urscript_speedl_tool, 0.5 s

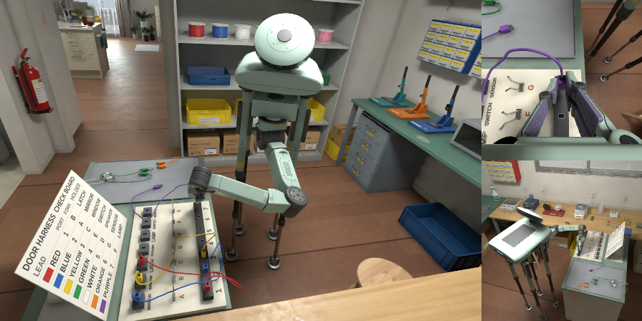R -128 762 899, -12 81 58, 98 0 21, 13. Base. Camera 861, 4 54 84, 100 -7 0

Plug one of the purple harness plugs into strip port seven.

speedl(in_tool([-0.029, 0.000, 0.020, 0.02, 0.59, 0.02]), a=5)
rq_move(255)
set_base([0.000, 0.000, 0.000])
